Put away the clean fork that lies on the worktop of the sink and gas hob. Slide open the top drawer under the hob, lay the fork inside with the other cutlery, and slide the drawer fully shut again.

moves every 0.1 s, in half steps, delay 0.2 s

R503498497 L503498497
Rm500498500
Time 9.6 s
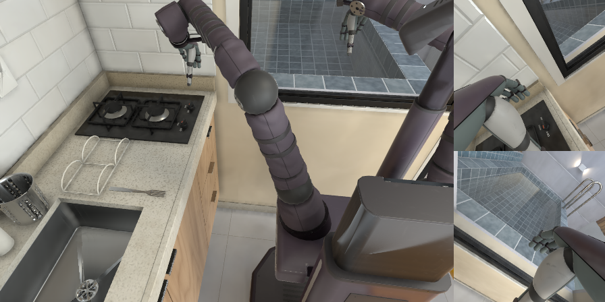C543 R603606495500600500514500599114t515476637i521609641m504609641r487610636l472611618e653584398 L466624482500600500486500401114t515524637i521391641m504391641r487390636l472389618e514586386

Ri498500500m500476498r500488501l500497502
Ri496500500m501443479r501451491l498472508
Ri495500500m502434452r502429464l501433494
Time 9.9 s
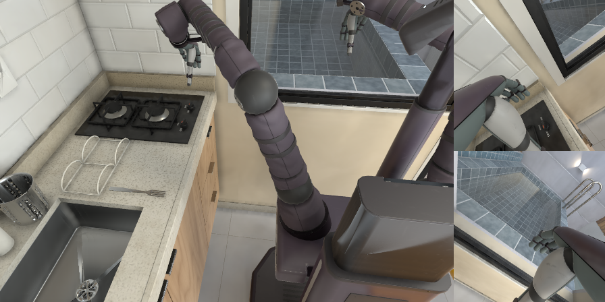C543 R603606495500600500514500599114t515476637i521609641m504602640r487607636l472610619e653584398 L466625482500600500486500401114t515524637i521391641m504391641r487390636l472389618e514586386

Ri496500500m502456447r504442438l505425459
Rm502484464r502473452l506455439
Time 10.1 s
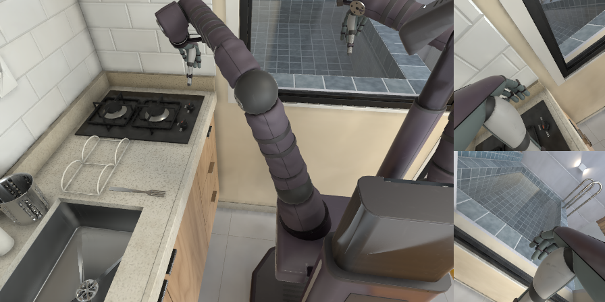C543 R603606495500600500514500599090t515475637i517609641m505551617r489559624l471576626e653584398 L466625482500600500486500401114t515524637i521391641m504391641r487390636l472389618e514586386

Rl504489455
Rm500499495r500499492l501503482
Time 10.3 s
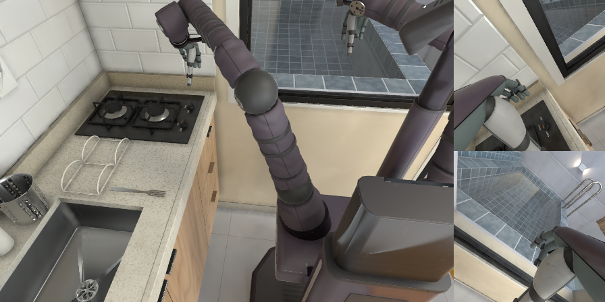C543 R603606495500600500514500599082t515475637i515609641m506536585r491532580l476528582e653584398 L466625482500600500486500401114t515524637i521391641m504391641r487390636l472389618e514586386

Rr500500493l501502495
Lm500502500
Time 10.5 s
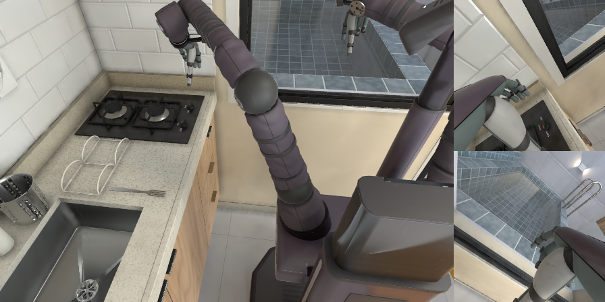C543 R603606495500600500514500599082t515475637i515609641m506535581r491531574l477531565e653584398 L466625482500600500486500401114t515524637i521391641m504391641r487390636l472389618e514586386

Li498500500m500520499r500512501l500503502
Li496500500m500553482r501549491l498528508
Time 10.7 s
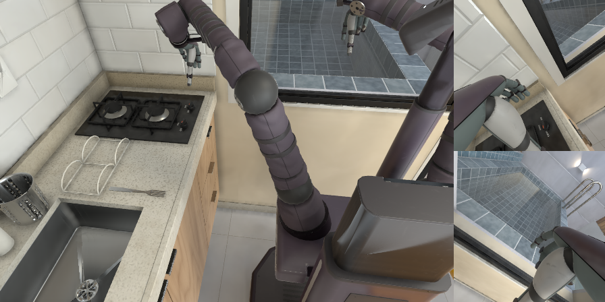C543 R603606495500600500514500599082t515475637i515609641m506535580r491532570l478532563e653584398 L466625482500600500486500401114t515524637i521391641m504392640r487390636l472389618e514586386

Li495500500m502565459r502571464l501567494
Li496500500m503548445r504558438l505575459
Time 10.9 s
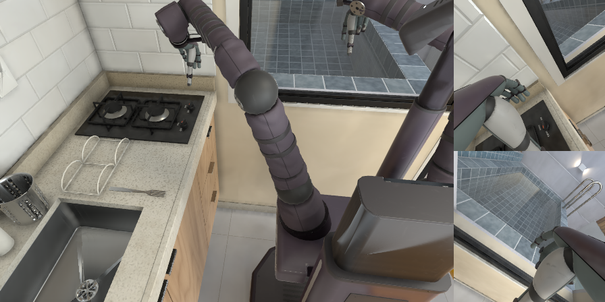C543 R603606495500600500514500599082t515475637i515609641m506535580r491532570l478532563e653584398 L466625482500600500486500401105t515524637i519391641m504417637r488410636l471398622e514586386

Lr502527452l506545439
Lm501505482r502505473l504511455
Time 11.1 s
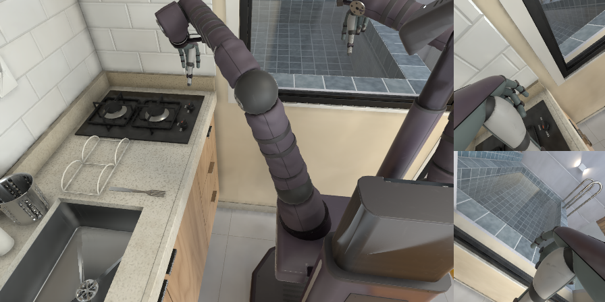C543 R603606495500600500514500599082t515475637i515609641m506535580r491532570l478532563e653584398 L466625482500600500486500401084t515525637i516391641m506460600r490463599l473458610e514586386

Lm500501494r500500491l501497482
Rt500501500i500499500 Lt500499500i500501500l501498495
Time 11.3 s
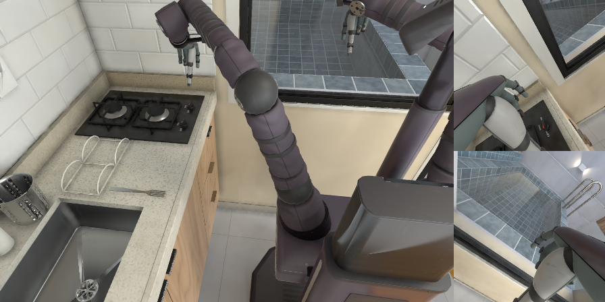C543 R603606495500600500514500599082t515475637i515609641m506535580r491532570l478532563e653584398 L466625482500600500486500401082t515525637i515391641m507465583r491468575l477470568e514586386

R496502495501500502500t500511502i500488500 Lt500489502i500512500r500500498
R486510496501500504500t500513502i500488500 Lt500486502i500512500
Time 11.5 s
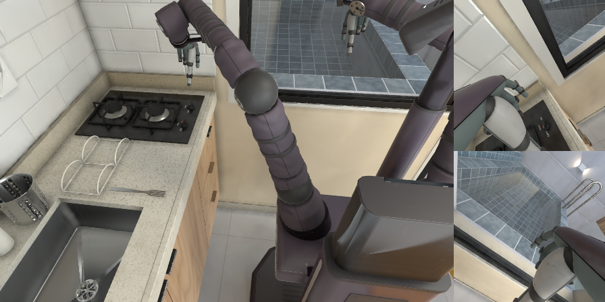C543 R603606495500600500514500599081t515476637i515608641m506535580r491532570l478532563e653584398 L466625482500600500486500401081t515524637i515392641m507465580r491468571l477468564e514586386

R465524492501500507500t500508502i500490500 Lt500485502i500512500
R441542491502500512500 Li500512500
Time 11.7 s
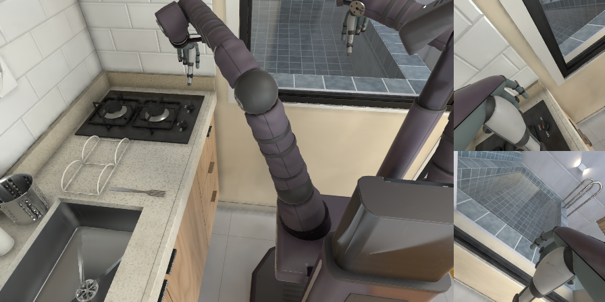C543 R602607495499600500514500599069t515483639i515599641m506535580r491532570l478532563e653584398 L466625482500600500486500401068t515517639i515401641m507465580r491468571l478468563e514586386

R416558489501500514500 Li500512499
R399570487504500517500 Li500512494
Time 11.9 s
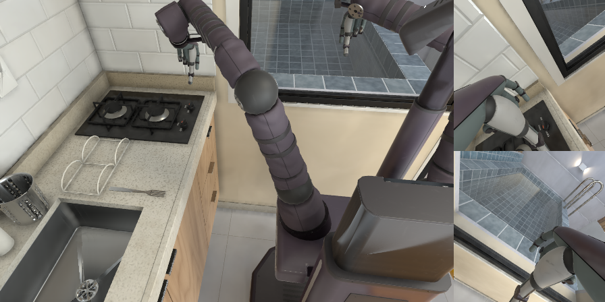C543 R598610495497600500514500599064t515487641i515596641m506535580r491532570l478532563e653584398 L466625482500600500486500401057t515508642i515407641m507465580r491468570l478468563e514586386

R391578486502500519500t500501499 Lt500496498i500512486
R388580486504500520500i500496500 Lt500492496i500512484
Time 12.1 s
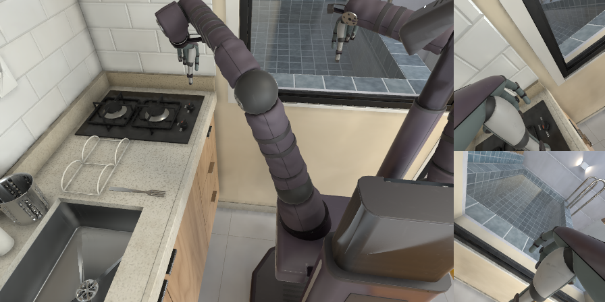C543 R590615494493600501514500599064t515486640i515596641m506535580r491532570l478532563e652584398 L466625482500600500486500401051t515507640i515416639m507465580r491468570l478468563e514586386

R386582484502500522500t500507501i500491500m500500497r500501498l500500498 Lt500489490i500511489
R386580484505500522500t500503500i500497500m500500499r500501500l500500499 Lt500489485i500504496
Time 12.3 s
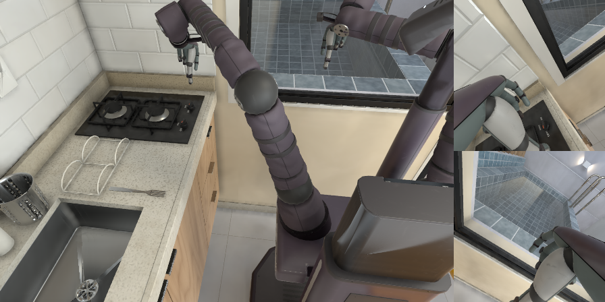C543 R581622493488599502514500599062t515487640i515595641m506535580r491532570l478532563e650584399 L466625482500600500486500401042t515502639i515425627m507465580r491468570l478468563e514586386

R386582484505500522500t500500499i500504500m500500501r500500501 Lt499490485i500504499
R385582486504500520500t500497499l500500501 Lt499492494i500501500
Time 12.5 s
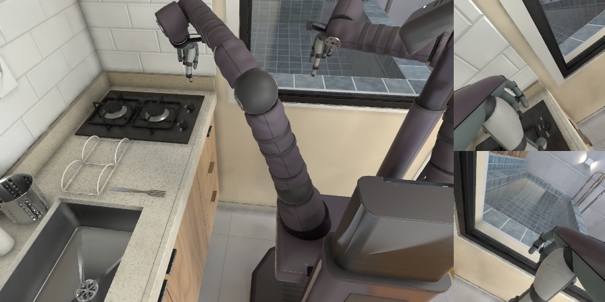C543 R571628492482598502514500599056t515491640i515589641m506535578r491532569l478532562e648584400 L466625482500600500486500401031t516494630i515430623m507465580r491468570l478468563e514586386

R385582486502500522500 Lt500496503i501508498m500500498r500500498l500500498
R385582486502500522500 Lt500495499i500501500m500499500r500500499l500500499
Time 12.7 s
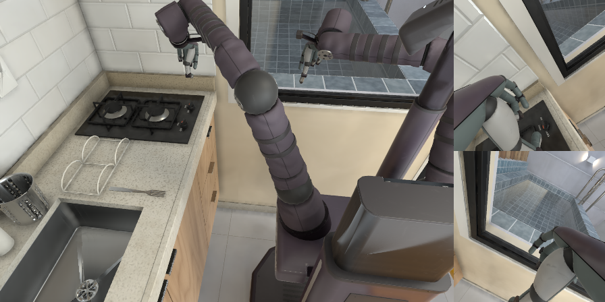C543 R559636491475597504514500599061t515489639i515595641m506535580r491532570l478532562e645585402 L466624482500600500486500401024t515488623i515432623m507465580r491468570l478468563e514586386

R386582484503500523500 Li501505499m500500499r500500499l500500499
R386582484505500522500 Lt500490494i501508496m500500497r500499497l500499497
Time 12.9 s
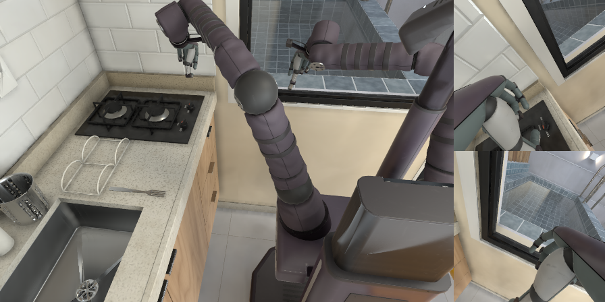C543 R552641490471596504514500599062t515488639i515595641m506535580r491532570l478532563e641586405 L466625482500600500486500401021t515486626i516435622m507465579r491468569l478468562e514586386

R385580483505500522500 Lt501485495i502515493m500500496r500500496
R385580486504500520500 Lt500502500i499494502m500500502r500500502l500500502
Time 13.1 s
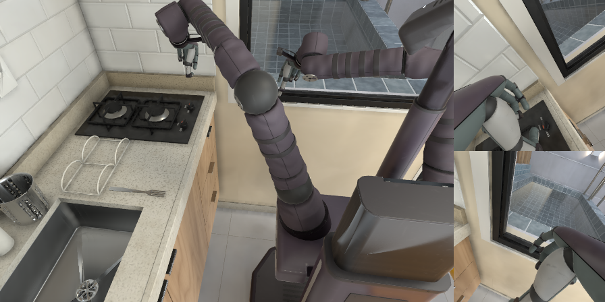C543 R540650489464593505514500599062t515488639i515595641m506535580r491532570l478532563e637587407 L466625482500600500486500401011t515479621i517441619m507465577r491467567l478468560e514586386

R385582486502500522500e430528534 Lm500500503
R385582486502500522500 Ll500501503
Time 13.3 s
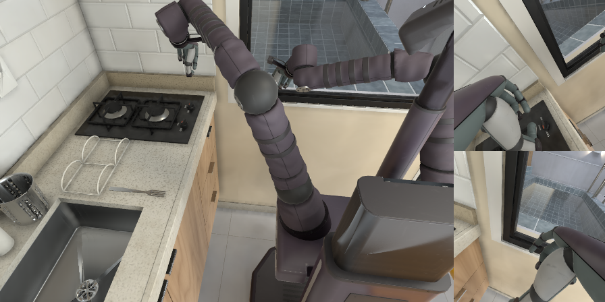C543 R533654488460592506514500599062t515488639i515595641m506535580r491532570l478532563e631589409 L466625482500600500486500401005t515474620i517444618m507465576r491468567l478468560e514586386

R385582486503500523500 Lm500500501
R385582486505500522500
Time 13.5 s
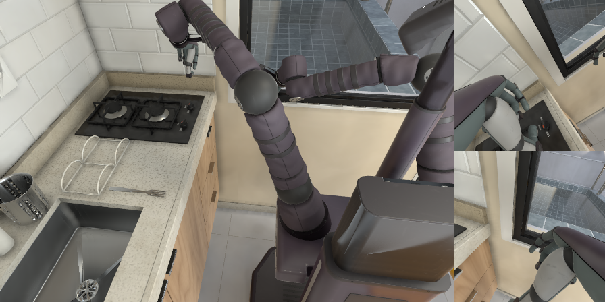C543 R521663487454589506514500599062t515488639i515595641m506535580r491532570l478532563e625591412 L466625482500600500486500401019t515483622i515433622m507465579r491468570l478468563e514585386

R385582486505498522500
R385582486505500522500
